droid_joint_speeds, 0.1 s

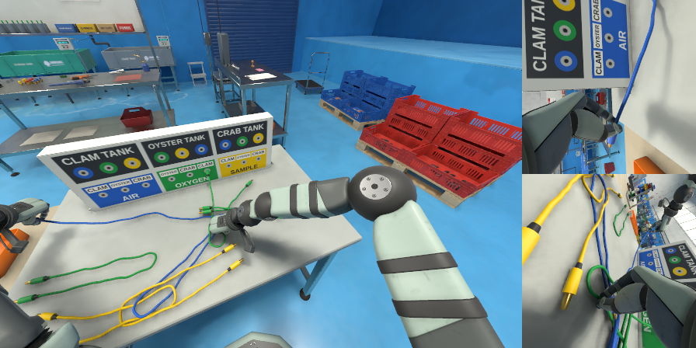R joints 113 -6 53 93 11 -1 -89, 440 181 816, 32 8 -94, -16 99 3, 0, tips 12 31 106, 14 45 106, 6 37 53, -8 35 48. L joints 151 40 -67 87 -38 3 -64, 362 719 911, 5 55 -83, -100 2 -5, 0, tips 14 -32 105, 13 -47 106, 6 -38 53, -9 -35 47. Torso joints 628. Base. Head 7 41. Camera 137 13 1369, 74 8 -66, 12 -99 0

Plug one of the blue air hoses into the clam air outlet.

[0.16, 0.12, 0.03, 0.04, -0.03, -0.22, -0.05, 1.00, -0.010, -0.060, 0.040, -0.020, 0.060, 0.040, 0.000, 0.000, 0.000, 0.000, 0.000, 0.000, 0.00, 0.00, 0.00, 0.00, 0.00, 0.00, 0.00, 1.00, 0.000, 0.000, 0.000, 0.000, 0.000, 0.000, 0.000, 0.000, 0.000, 0.000, 0.000, 0.000, 0.000, 0.000, 0.000, 0.00, 0.00, 0.00]
